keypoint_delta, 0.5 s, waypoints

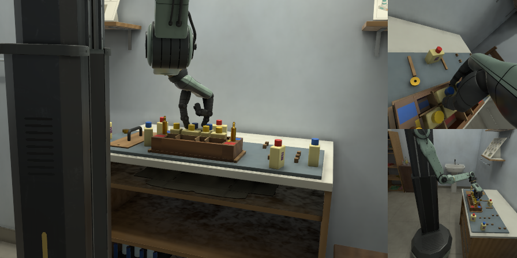R 15 221 1254, 1 100 0, 95 -1 32, 24, tips 20 25 149, 20 83 150, 8 53 89, -14 48 79. Base. Camera 327, 1 19 98, 100 -3 0

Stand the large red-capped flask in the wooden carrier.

R526455540505501500495500501t500504499i500499500m500500500r500500499 B500500500
